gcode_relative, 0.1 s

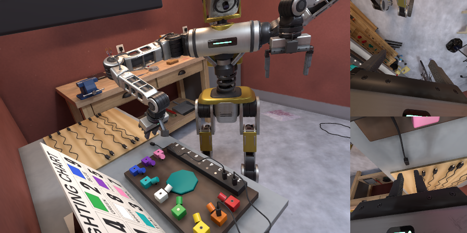R 355 -300 63, -31 -44 -85, 82 -57 0, 28. L 262 219 260, 0 0 -100, 0 100 0, 110. Base. Camera 1038 44 524, -84 -27 -47, -23 96 -15

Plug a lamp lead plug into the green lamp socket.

T1 G91 G1 X0.0 Y-0.1 Z-9.0 A-0.4 B0.2 C0.0 S27.8
